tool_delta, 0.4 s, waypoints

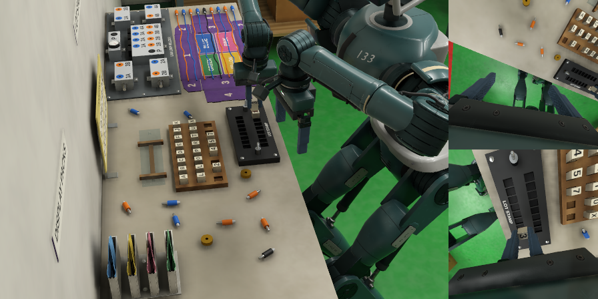R 65 995 1453, 0 100 0, -99 0 -14, 19. L 131 844 1117, 0 100 0, -31 0 95, 110. Base. Camera 1083, -1 62 78, 100 2 0

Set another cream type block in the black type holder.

R487489537501499500481 L500500501 B500500500
